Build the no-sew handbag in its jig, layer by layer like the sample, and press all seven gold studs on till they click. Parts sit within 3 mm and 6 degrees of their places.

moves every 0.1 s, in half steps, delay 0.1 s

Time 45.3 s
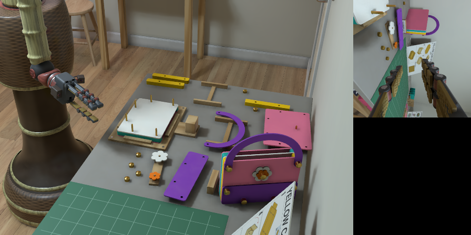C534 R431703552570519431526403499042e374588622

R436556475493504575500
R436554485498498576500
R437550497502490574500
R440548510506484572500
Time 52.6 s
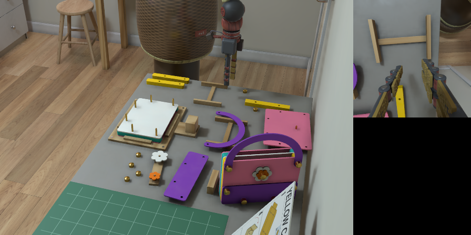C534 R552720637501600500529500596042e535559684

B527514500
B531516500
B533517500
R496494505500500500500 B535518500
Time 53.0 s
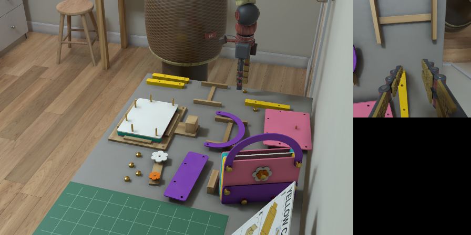C534 R565720629500600500529499596042e546559677

B535518500
B533517499
B531515499
B527514500
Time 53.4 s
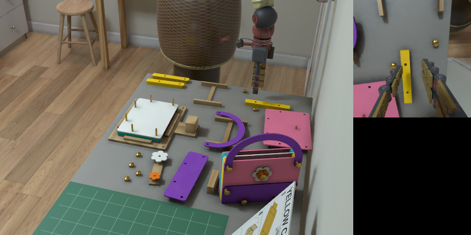C534 R579720621500600501529499596042e560559669

B523512501
B517509500
B511505500
B505502500
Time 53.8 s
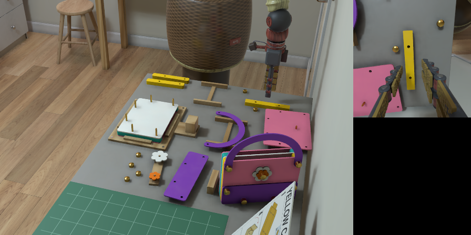C534 R589720615500600500529499596042e570559663

hold
hold
hold
hold
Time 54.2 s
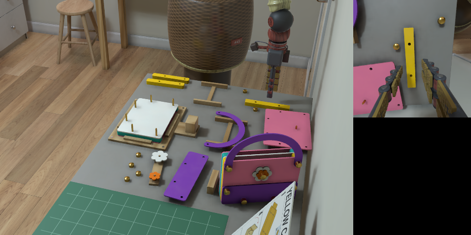C534 R589720615500600500529499596042e571559662

R497516498
R490534497
R491546498
R496546499
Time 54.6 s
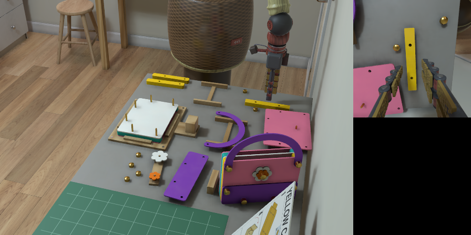C534 R589724614500600501529499596042e571562660

R498538503499500502500
R499524502
R502510501
hold
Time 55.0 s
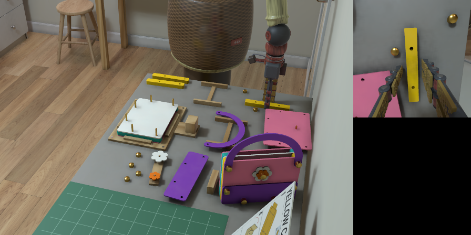C534 R588733614500600501529499596042e573569657

R499496502
hold
R499496502498500499480
hold
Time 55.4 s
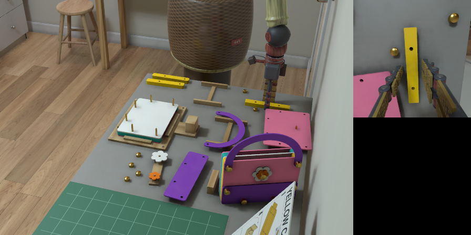C534 R588733614500600500529500596042e573569656

R499496502500500500500
hold
hold
hold
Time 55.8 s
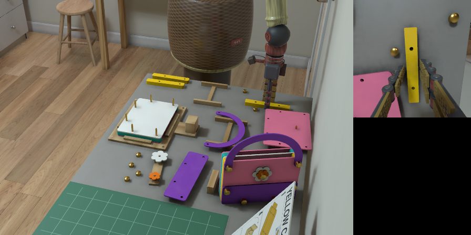C534 R588733614500600500529500596029e573569656

R499492502
R496466502500502500500
R487440500500506500500
R455432493500516500500
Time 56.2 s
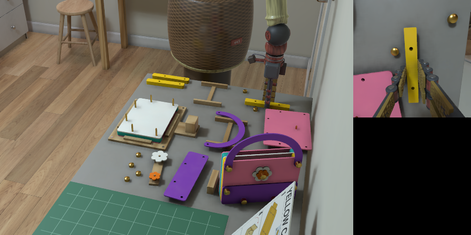C534 R588731614500600500530500595023e572567658

R420440487500526500500
R392456483500534500500
R380470479502540501500
R376480478502544501500
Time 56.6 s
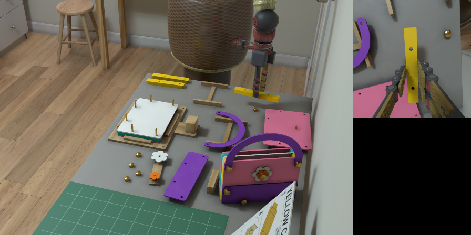C534 R573718611500600500546500589023e561557661

R376484478502546501500
R375486480502550501500
R375488480499552502500
R375490480499552502500
